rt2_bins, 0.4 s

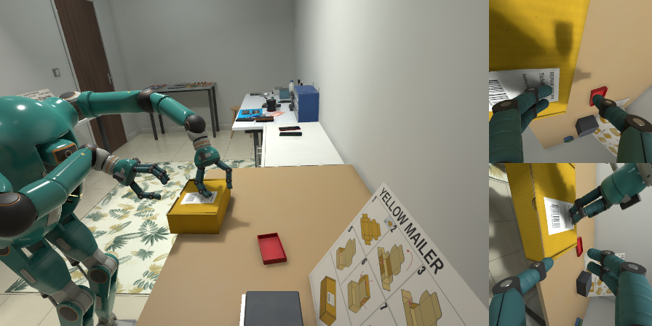R 521 -92 953, 86 1 -50, 50 0 86, 50, tips 0 -35 145, 12 33 147, -12 33 147. L 689 -22 907, 33 -42 -85, 94 9 32, 63, tips 0 42 145, 12 -35 146, -12 -41 146. Base. Camera 899 -845 1357, -12 91 -39, 99 10 -7

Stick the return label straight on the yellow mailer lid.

0 126 146 99 128 104 128 208 128 140 128 128 116 128 128 116 128 143 128 128 128 128 128 108 128 128 128 128 124 128 128 128 128 128 128 128
